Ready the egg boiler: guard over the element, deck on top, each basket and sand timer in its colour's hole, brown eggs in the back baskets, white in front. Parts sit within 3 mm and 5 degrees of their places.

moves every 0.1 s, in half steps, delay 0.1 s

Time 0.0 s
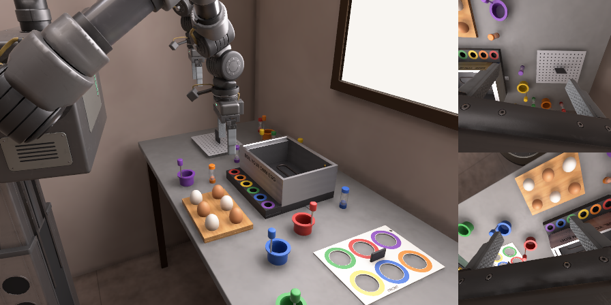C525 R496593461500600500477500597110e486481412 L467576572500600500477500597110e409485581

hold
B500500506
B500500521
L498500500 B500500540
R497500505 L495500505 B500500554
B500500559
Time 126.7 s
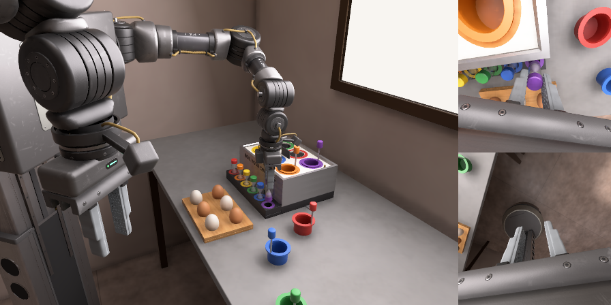C525 R462569335500600500462500408033e417479297 L529636479500600500507500400023e509536527

hold
L500516500
L498532500e502514489
L498542500
L500538500500500498500
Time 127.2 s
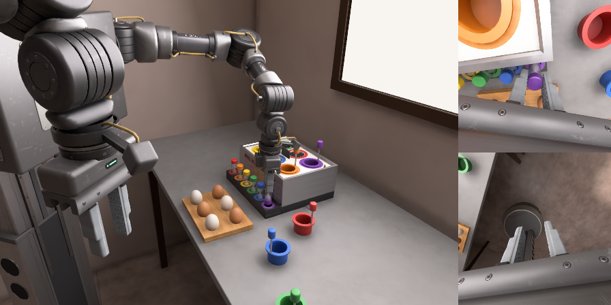C525 R462569335501600500462500408033e418479297 L529642479500600500507500400023e509538525

L500532500
L500522500
L500512500
hold
hold
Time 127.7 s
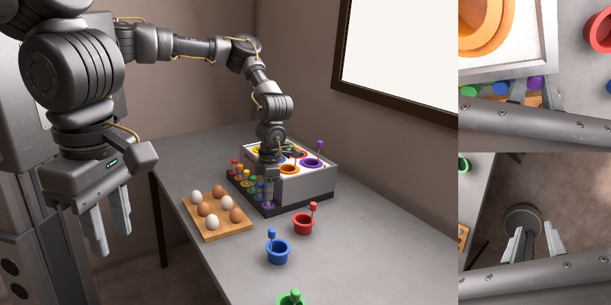C525 R462569335501600500462500407033e418479296 L529647479500600500507500400023e509542525

L498500500500500500510
hold
hold
L500500500
L500486500
L500462498
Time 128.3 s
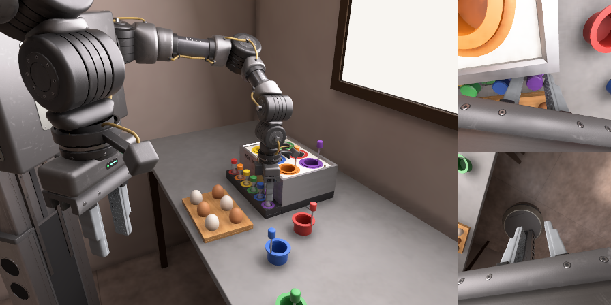C525 R462569335500600500462500408033e418479296 L528646479500600500507500400033e509541525

L502430498
L500404500
L507400495
L519410481
L540434459e516456459
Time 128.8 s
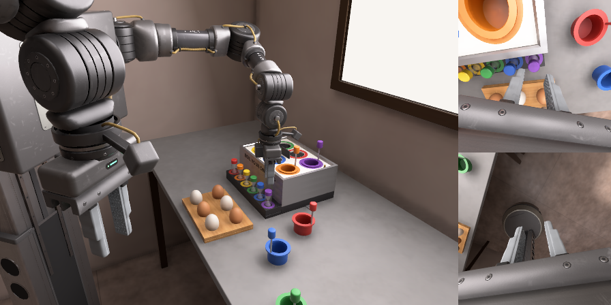C525 R462569335501600500462500408033e418479297 L530624477501600500508500400033e509529528

L561464437e525470427
L577484423
L582490418
L580496418
L575502423
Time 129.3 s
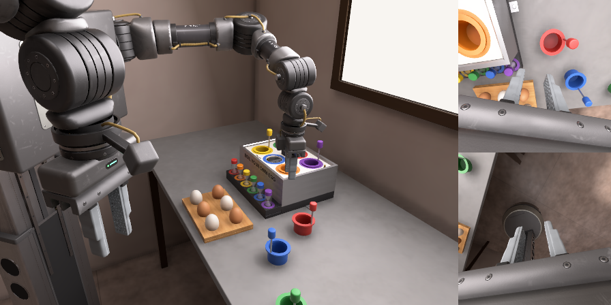C525 R462570334500600500462500408033e418479296 L547619461500600500508500400033e515526503

L559516440
L539534463
L519536483
L508520497
hold
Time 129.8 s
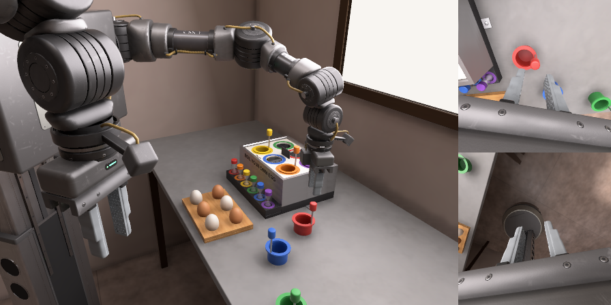C525 R462570334500600500462500407033e418479296 L558624450500600500507500400033e515531487

hold
hold
L498522500500500500503
L498546500
L498562502
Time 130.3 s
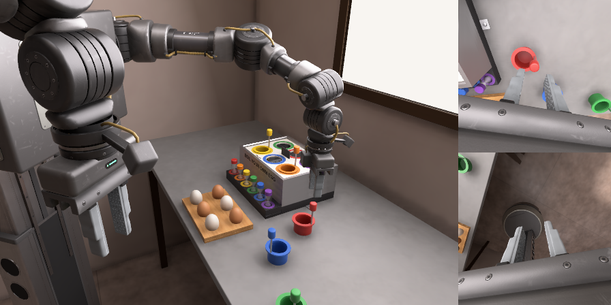C525 R462569335501600500462500408033e418479296 L557627450500600500507500400036e515534486

L500562500
L500554500
L500538500
L500518500
hold
